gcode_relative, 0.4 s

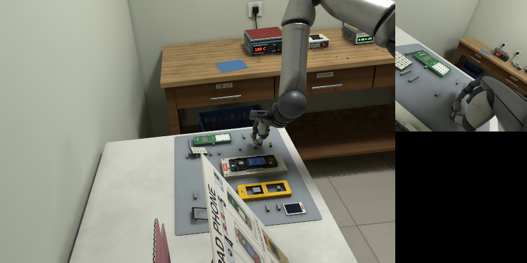R 368 -362 846, 35 -6 -93, -18 -98 0, 3, tips 14 27 90, 15 49 92, 6 36 57, -8 34 51. Base. Camera 696 491 1418, -16 -85 -50, -97 24 -9

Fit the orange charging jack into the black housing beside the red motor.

G91 G1 X0.0 Y0.0 Z0.0 A0.0 B0.0 C0.0 S0.0
M100 (middle) 0.0 0.0 -1.6
M100 (ring) 0.0 0.0 -1.5
